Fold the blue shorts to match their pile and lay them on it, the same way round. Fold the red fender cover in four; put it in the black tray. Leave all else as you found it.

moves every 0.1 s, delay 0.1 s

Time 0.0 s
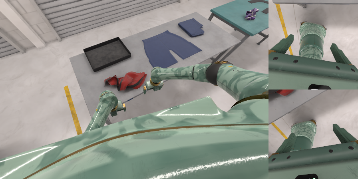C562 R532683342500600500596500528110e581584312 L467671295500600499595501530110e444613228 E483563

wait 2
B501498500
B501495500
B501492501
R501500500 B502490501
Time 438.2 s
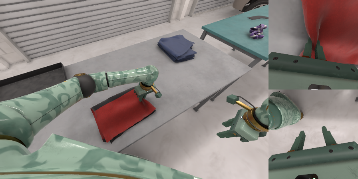C554 R591616281494600506571500571050e634554218 L508644334487599493414485451010e449580312 E514554

L494472496501500498500
L493471496
L492471496500500499500
L491471495501499499500
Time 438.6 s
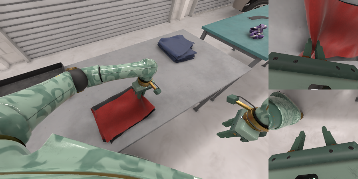C554 R591615281494600506571500571050e634554218 L506632332490599494414488451010e443576315 E514554

L491472494
L490472494501500499500
L489472493
L488472493501500499500
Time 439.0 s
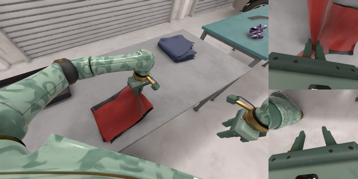C554 R591616281494600506571500571050e634554218 L502620330492600497414491450010e436569319 E514554

L488472493
L488472493501500500500
L488473493502501500500
L487473494502501499500
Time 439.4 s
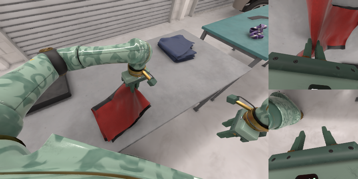C554 R591616281494600506571500571050e634554218 L497608327493600499414493450010e430560321 E514554

L486472495501500499500e485483502
L486472495501499499500
L486473496501500500500
L486471496501500500500
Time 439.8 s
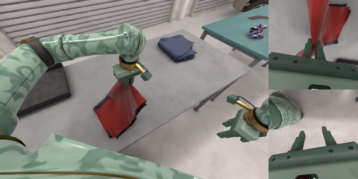C554 R591615281494600506571500571050e634553218 L491596324495600501414496450010e423552322 E514554

L485471496502500500500
L484472496502500500500
L484473496502500500500
L485473496
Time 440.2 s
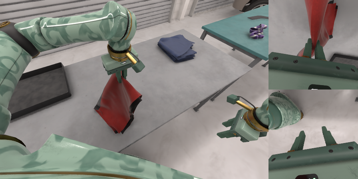C554 R591615281494600506571500571050e634553218 L484584323495600504413498450010e417542322 E514554

L485474497501500499500
L486475497502500499500
L486476497502500500500
L486477502
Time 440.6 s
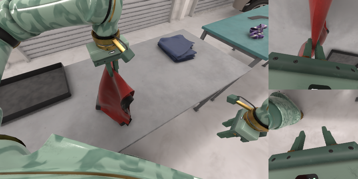C554 R591615281494600506571500571050e634554218 L478572321496600507413501450010e410533319 E514554

L486478507501500501500e490489494
L484479513502500501500
L482480518502500501500e489488492
L482481521e488484491
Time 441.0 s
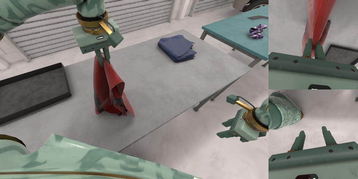C554 R591616281494600506571500571050e634554218 L471564326495599509413501450010e405528316 E514554

L482482524502500501500e490487492
L482484525e491490492
L482487524502500501500e493490493
L483490523
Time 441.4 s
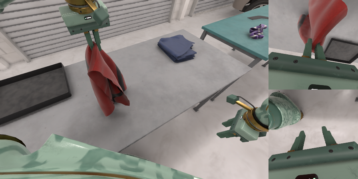C554 R591616281494600506571500571050e634554218 L463556336494599511413501450010e400522312 E514554

L484490523
L484492523e498495497
L484492523
L484493524
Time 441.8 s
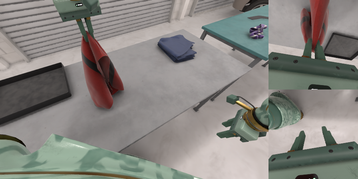C554 R591616281494600506571500571050e634554218 L456553346494599511413500450010e397520310 E514554

L484494525
L486495524
L488496521
L490498517
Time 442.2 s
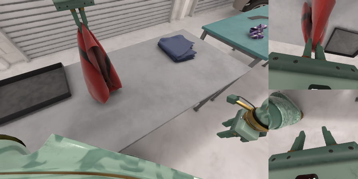C554 R591615281494600506571500571050e634554218 L449550357494599511413501450010e398521311 E514554

L493499512
L497499506
hold
L500499499
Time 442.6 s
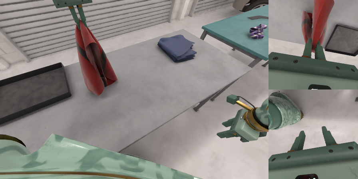C554 R591615281494600506571500571050e634554218 L446550361494599512413501450010e399522311 E514554

hold
hold
hold
hold
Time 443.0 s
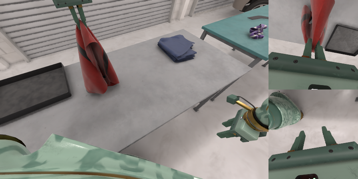C554 R591615281494600506571500571050e634554218 L446550361494599512413501450010e398522311 E514554

hold
hold
hold
hold
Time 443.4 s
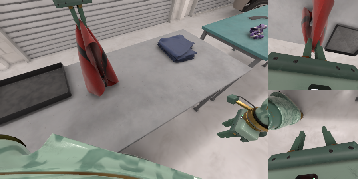C554 R591615281494600506571500571050e634554218 L446550361494599512413501450010e398522311 E514554

hold
hold
hold
hold
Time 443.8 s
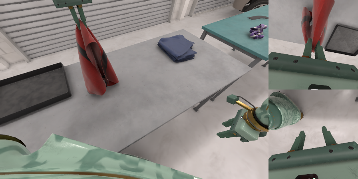C554 R591615281494600506571500571050e634554218 L446550361494599512413501450010e398522311 E514554

hold
hold
hold
hold
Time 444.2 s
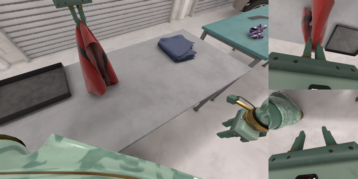C554 R591615281494600506571500571050e634554218 L446550361494599512413501450010e398522311 E514554

hold
hold
hold
hold
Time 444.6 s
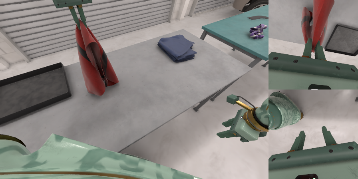C554 R591615281494600506571500571050e634554218 L446550361494599512413501450010e398522311 E514554

hold
hold
hold
hold
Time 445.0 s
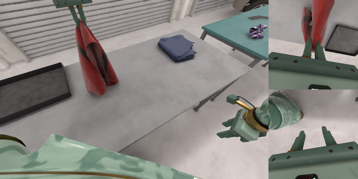C554 R591615281494600506571500571050e634554218 L446550361494599512413501450010e398522311 E514554

hold
hold
hold
hold
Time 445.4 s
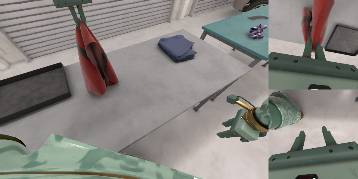C554 R591615281494600506571500571050e634554218 L446550361494599512413501450010e398522311 E514554

hold
hold
hold
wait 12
R500497500 L500496499
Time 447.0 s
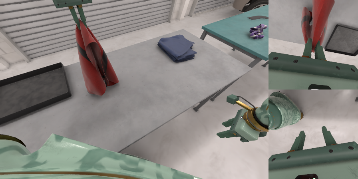C554 R591615281494600506571500571050e634554218 L446550361494599512413501450010e398522311 E514554

R500492499e499493499 L500491499e501488498
R500485499e498486498 L500484499e501479496
R500479499e498481498 L500478498e501474495
R499475499e498479498 L499474498e502473495
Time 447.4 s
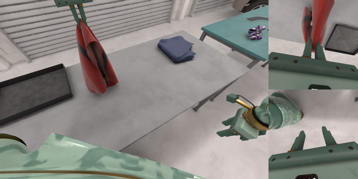C554 R591615283494600506571500570050e634555219 L447550363494599512413501450010e399522312 E514554

R500471500e499478498 L499471500e503471495
R500473500e499478498 L500472500e503472496
R500477500e499479499 L500476499e502476497
R500479500e498481499 L500479499e502478497
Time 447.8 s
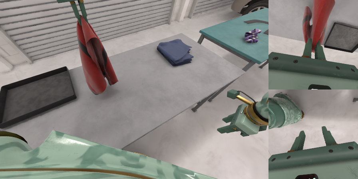C554 R592614286494600506571500570050e634556221 L447548365494599512413501450010e401519313 E514554

R500478499e499480498 L500478500e502477497
R500480499e499481499 L500480500e502479498
R500482500e499482499 L500481500e501481498
R500480500e499481499 L500479500e502479498
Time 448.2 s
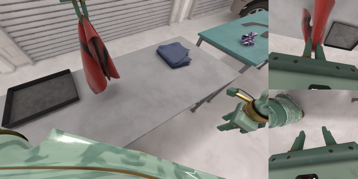C554 R592614288494600506571500571050e634556223 L448548368494599512413501450010e402518314 E514554

R499480500e499481499 L500479500e502479498
R499480499e499481499 L500480499e502480498
R500481499e499481499 L500481499e502480498
R501484500e499483499 L500484500e501482499
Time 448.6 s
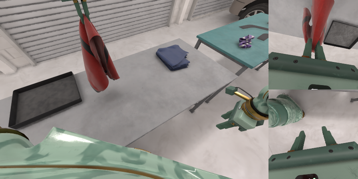C554 R593614289494600506571500571050e634556225 L448548369494599512413501450010e403518315 E514554

R500490500e498486500 L500490500e500486500
L500496500
hold
hold
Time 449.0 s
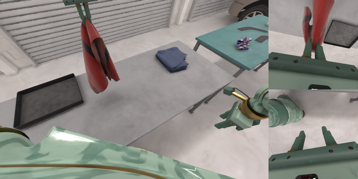C554 R593616291494600506571501570050e633557226 L449551371494599512413501450010e404519316 E514554

hold
hold
hold
hold
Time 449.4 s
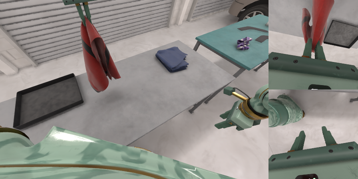C554 R593616290494600506571500570050e633557225 L449551371494599512413501450010e404518315 E514554

hold
hold
hold
hold
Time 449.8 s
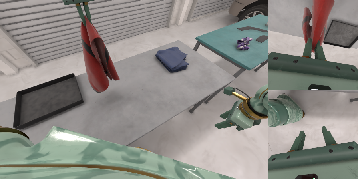C554 R593616290494600506571500570050e633556225 L449551371494599512413501450010e404518315 E514554

hold
hold
hold
hold
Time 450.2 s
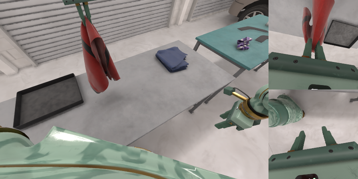C554 R593616290494600506571500570050e633556225 L449551371494599512413501450010e404518315 E514554

hold
hold
hold
hold
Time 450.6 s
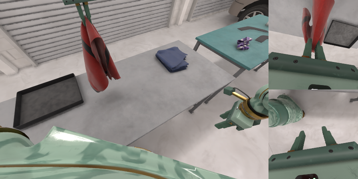C554 R593616290494600506571500571050e633556225 L449551371494599512413501450010e404518315 E514554

hold
hold
hold
hold
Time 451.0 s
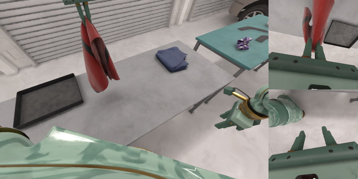C554 R593616290494600506571500571050e633556225 L449551371494599512413501450010e404518315 E514554

hold
hold
hold
hold
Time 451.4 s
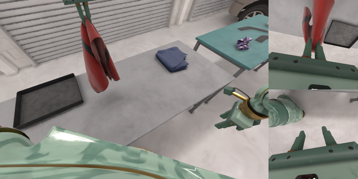C554 R593616290494600506571500570050e633556225 L449551371494599512413501450010e404518315 E514554

hold
hold
hold
hold
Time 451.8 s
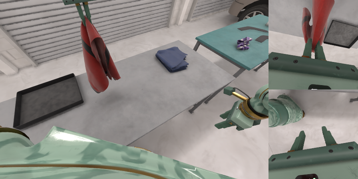C554 R593616290494600506571500570050e633556225 L449551371494599512413501450010e404518315 E514554

hold
hold
hold
hold
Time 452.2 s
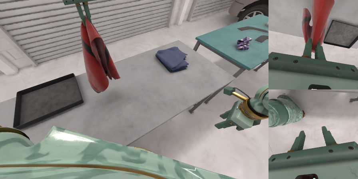C554 R593616290494600506571500571050e633556225 L449551371494599512413501450010e404518315 E514554

hold
hold
hold
hold
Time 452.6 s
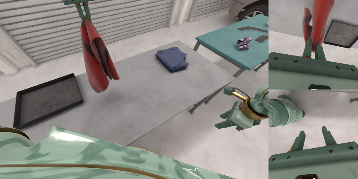C554 R593616290494600506571500571050e633556225 L449551371494599512413501450010e404518315 E514554

hold
hold
hold
hold
hold
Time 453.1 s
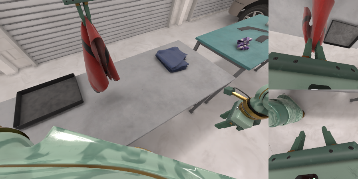C554 R593616290494600506571500570050e633556225 L449551371494599512413501450010e404518315 E514554

hold
hold
hold
hold
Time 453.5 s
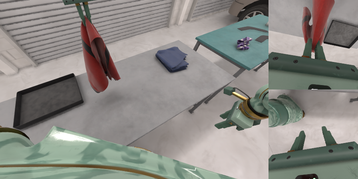C554 R593616290494600506571500570050e633556225 L449551371494599512413501450010e404518315 E514554

hold
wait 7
R490501506502499503540
R478502514505498507540
R467504521507496510540
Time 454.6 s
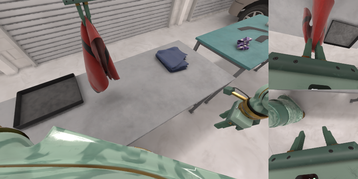C554 R591616292492599507570501571067e633557226 L449551371494599512413501450010e404518316 E514554

R460505525509496512519
R457504527510496513500
R456504527510495514500
R456504527510495514500
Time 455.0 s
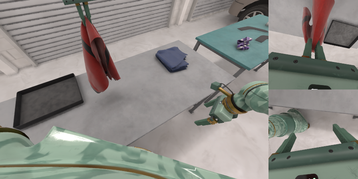C554 R575618302475595517566504575110e630565233 L449551371494599512413501450010e404518315 E514554

R456503527510496513500
R456503528510496513500
R456503527511495514500
R456503527511495514500
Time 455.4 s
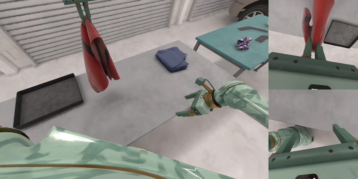C554 R556620314455585527559505580110e623577240 L449551371494599512413501450010e404518315 E514554

R457502527510496514500
R457502527510496514500
R457502526510496514500
R458502526510496513500
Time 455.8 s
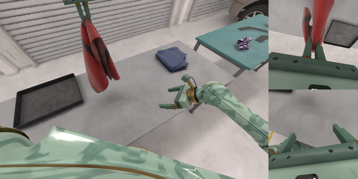C554 R537622326436569535552505585110e612588247 L449551371494599512413501450010e404518315 E514554

R458502525510496513500
R461502523510496512500e464522512
R466501521509497511500e465518511
R474501516506498509500
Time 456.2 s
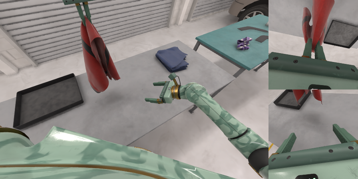C554 R519623337422550538545502589110e597597253 L449551371494599512413501450010e404518315 E514554

R482501511504498506500
R490500506503499503500
hold
hold
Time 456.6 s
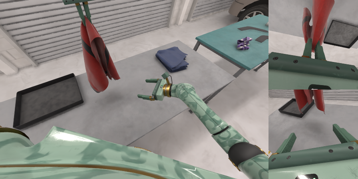C554 R510623342417539539542500591110e588600256 L449551371494599512413501450010e404518315 E514554

R501500499
R502500499500500500460 L500500499
R508499499500500500460 L500503499
R516499498499499499464 L500506499
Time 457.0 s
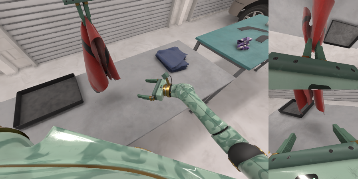C554 R510623342417539539542500591096e588601256 L449551371494599512413501450010e404518315 E514554

R525499497499499498500 L501509499500500501500
R531499497499499497500 L501512499
R532499497498498496500 L502514499
R531499497498498497500 L502514499
